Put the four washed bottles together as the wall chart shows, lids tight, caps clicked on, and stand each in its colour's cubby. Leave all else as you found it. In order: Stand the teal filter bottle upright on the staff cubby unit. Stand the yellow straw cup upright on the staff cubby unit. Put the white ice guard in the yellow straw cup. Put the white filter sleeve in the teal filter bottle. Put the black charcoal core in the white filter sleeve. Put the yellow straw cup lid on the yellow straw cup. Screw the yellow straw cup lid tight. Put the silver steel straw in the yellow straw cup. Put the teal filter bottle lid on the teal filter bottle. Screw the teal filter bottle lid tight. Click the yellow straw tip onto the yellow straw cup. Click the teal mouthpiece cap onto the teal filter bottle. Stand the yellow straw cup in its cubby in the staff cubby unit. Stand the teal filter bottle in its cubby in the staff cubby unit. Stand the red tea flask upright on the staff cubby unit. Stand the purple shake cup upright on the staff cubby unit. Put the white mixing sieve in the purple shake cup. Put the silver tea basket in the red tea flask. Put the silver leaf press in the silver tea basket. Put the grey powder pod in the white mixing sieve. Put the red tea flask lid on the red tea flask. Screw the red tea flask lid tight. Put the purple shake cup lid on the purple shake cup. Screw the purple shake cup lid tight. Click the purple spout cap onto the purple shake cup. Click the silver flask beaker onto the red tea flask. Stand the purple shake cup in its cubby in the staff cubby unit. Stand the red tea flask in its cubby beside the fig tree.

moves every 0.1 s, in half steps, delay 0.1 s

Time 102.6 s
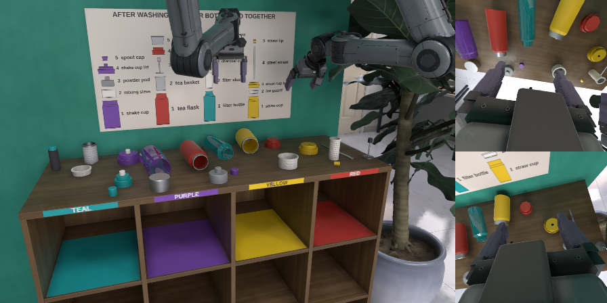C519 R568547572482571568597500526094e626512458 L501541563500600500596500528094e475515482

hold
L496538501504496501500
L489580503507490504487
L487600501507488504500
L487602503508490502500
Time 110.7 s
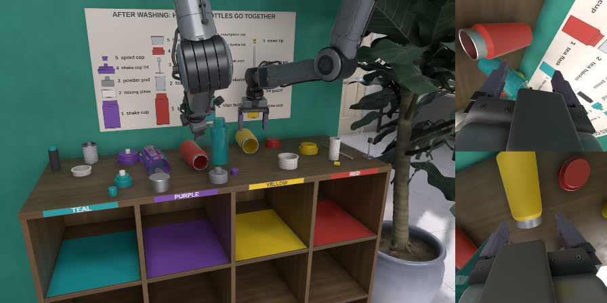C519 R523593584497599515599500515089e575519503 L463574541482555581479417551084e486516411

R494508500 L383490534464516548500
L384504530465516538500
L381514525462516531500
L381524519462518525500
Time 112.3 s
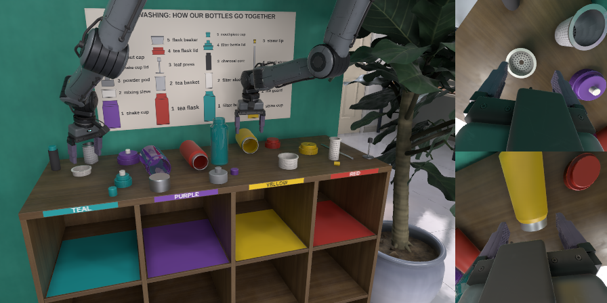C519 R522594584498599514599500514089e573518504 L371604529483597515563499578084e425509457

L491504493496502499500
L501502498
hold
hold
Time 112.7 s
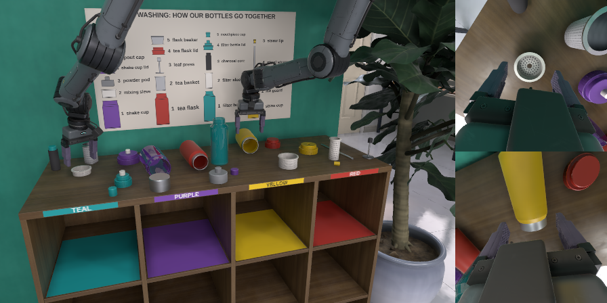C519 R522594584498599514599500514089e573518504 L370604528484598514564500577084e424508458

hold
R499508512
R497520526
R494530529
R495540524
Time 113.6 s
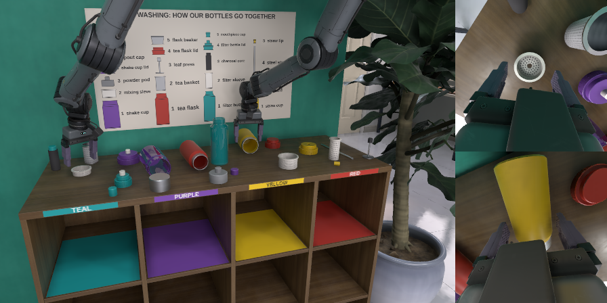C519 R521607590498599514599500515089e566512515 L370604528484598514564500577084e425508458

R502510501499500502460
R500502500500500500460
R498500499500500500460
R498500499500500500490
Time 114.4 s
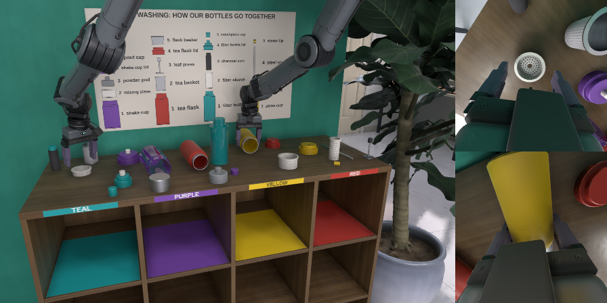C519 R521606590498599514599500514074e567513513 L370604528484598514564500577084e425508458

R504436499527520508500
R505442495546536515500 L500500500
R501448488551546525500
R497446489551552533500
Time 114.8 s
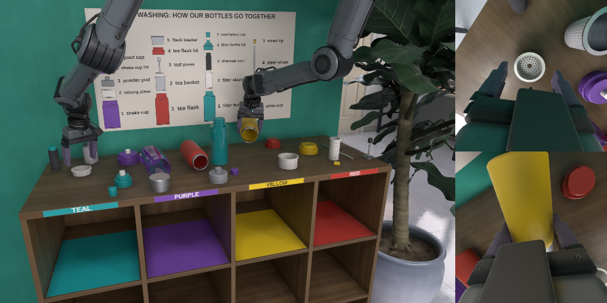C519 R522593589493590542599511491074e578521497 L370605527484598513564500577084e424508458

R495446488549556541500e522514421
R498450485542556549500e508508419
R506454485535554562500e501504415
R512460487526552570500e499500415
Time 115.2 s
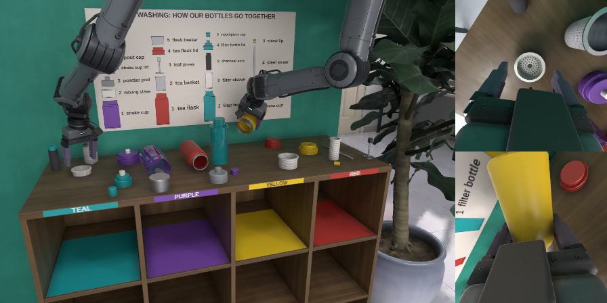C519 R521582585487569571575554462074e581523478 L370604528484598513563500577084e424508458

R522472489516548577500e505496422
R526480489508542583500e511492430
R532490488499534587500e517492440
R531500486492528589500e518492451
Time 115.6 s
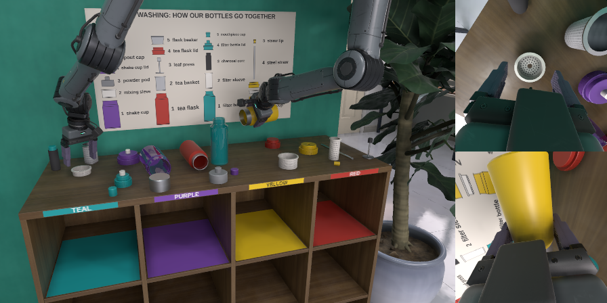C519 R527577583475553581514585449074e583522463 L370604528484598514564500577084e424508458

R528508483488524588500e520494466
R521514477484518589500
R510522472479512590500
R497530466475506589500
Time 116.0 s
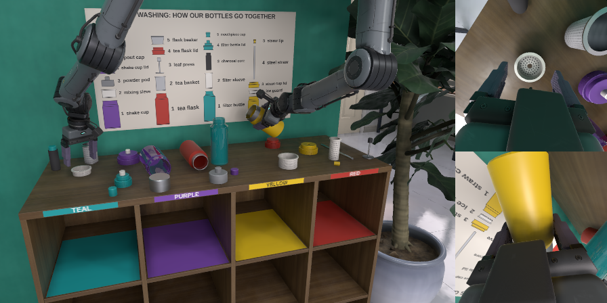C519 R532580578454539580452564441074e586521457 L370604528484598514564500577084e424508458

R481534457474502586500
R470536452474500584500
R465532455478498571500
R467524464483498553500
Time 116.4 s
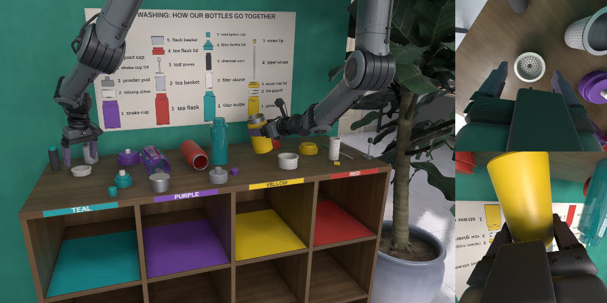C519 R526588568436519574426512433074e586522463 L370604528484598513563500577084e425508458

R480514482490498528500
hold
R500500500500500500500
hold
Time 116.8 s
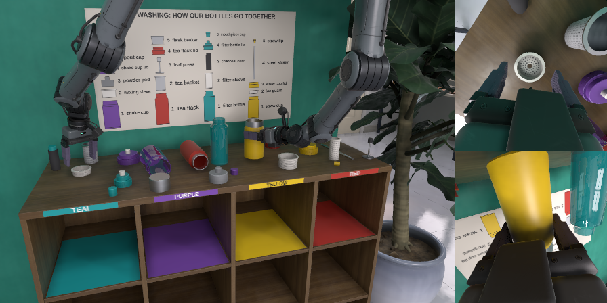C519 R524590565433514573426500433074e585522465 L370604528484598514564500577084e425508458

L500502500
L500514500
L501526498
R500506500 L501530498
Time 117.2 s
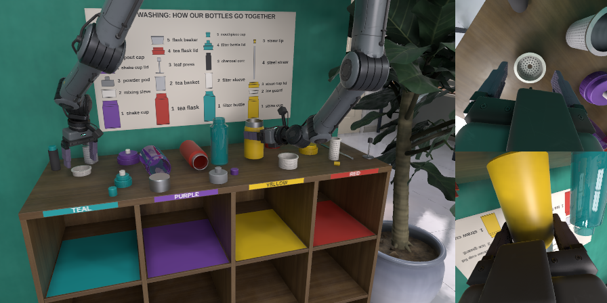C519 R523590565434514573426500433074e585522465 L370608527484598513564500577084e425508460

R500512500 L500526500
R500512500 L500518500
R500510500500500500520 L499510502500500500460
R501508498 L500504500500500500460
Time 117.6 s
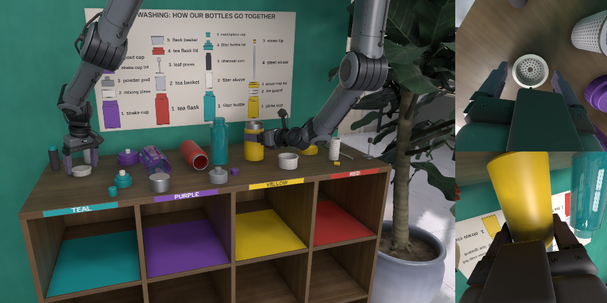C519 R523592565433514573426500433074e585523468 L370612527484598513564500577084e424507463

L502500501500500500460
hold
L500500500500500500460
L500500500500500500460
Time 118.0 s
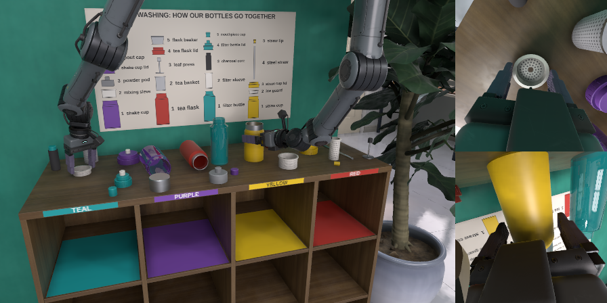C519 R524593565433514573426500433094e585523468 L370612527484598513564500577066e425507463

R502500499 L502496501500500500490
R511498489 L512470508501502502490
R524496473501500498500 L527444516501504502490
R541492457502500494500 L551438525503506505500
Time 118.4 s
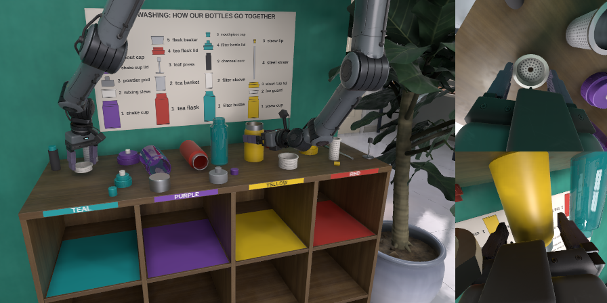C519 R526592562434514573426500433094e587522465 L373605529483597514565500576066e426510457

R554486455506500485500 L571442536506508508500
R568482473516500457500e539480428 L588448543506510508500
R576480496526498428469 L593450547506512508500
R577478507527494416500 L597454548506514508500
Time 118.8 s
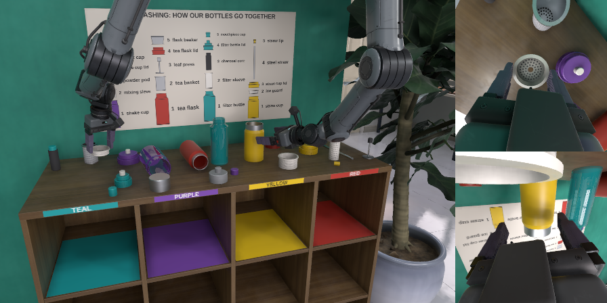C519 R540588556439526575432532434094e594518450 L391593538478595520570501571066e433515448

R579480506526492414500 L599458546504514509500
R580484504522486413500 L602462545504516509500e509504496
R580488504518482414500 L604466545504518507500e503502503
R580490504515478415500 L602468543502520507500
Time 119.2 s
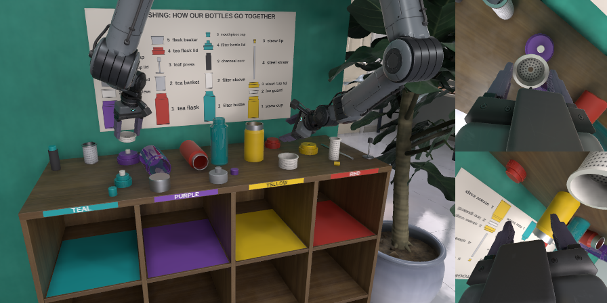C519 R560585558459550576484578440063e605513441 L416583550474593526579505561066e436516447

R578492503512474414500 L604470544500520506500
R580494504507468415500 L606474544500522506500
R581498502502466418500 L607476542500524506500
R581500502498462418500e564486522 L610478539498526506500
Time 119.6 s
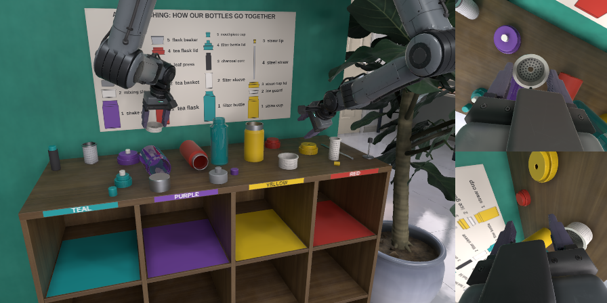C519 R576583558476565572542574447063e617510441 L437578558474592530587509548066e437516453

R579502501492458419500e566486531 L610478539498528506500
R582504502489456420500e566486539 L610480537496530505500
R579508499486454425500e564484545 L611482533495532505500
R575510500481456433500e561484550 L614482532495534505500
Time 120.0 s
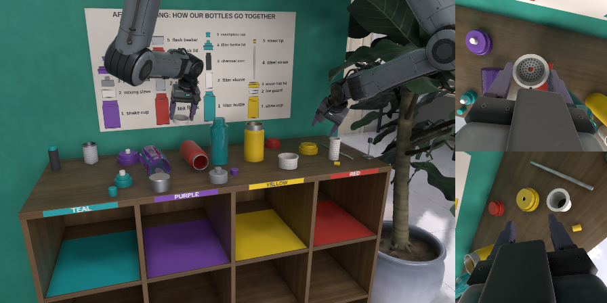C519 R594585558498579562590529466063e632506449 L461574566477591534595514527066e441516464

R564508501481462443500e552484552 L615482528493538502500
R537506500487478465500 L615484520492540500500
R511502499495492488500 L617486512490542497500
L618490502488542497500
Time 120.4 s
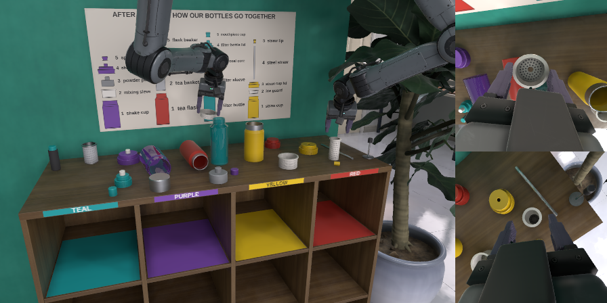C519 R603586558510583555599500483063e639504457 L487570571487593533599515496066e453516474

R500500500 L620494494488540492500
L619504481484536489500
L616514470484532489500
L605518467487526488500
